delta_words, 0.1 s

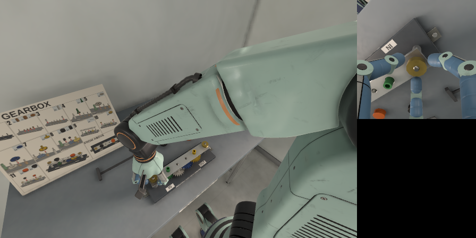R -90 483 204, 1 100 -1, -85 2 53, 38, tips 0 -27 147, 23 14 146, -23 13 147. Base. Camera 569, 0 69 72, 100 0 0

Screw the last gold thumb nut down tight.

R right 0 ccw 28 open 1t500500500i500500500m499500500
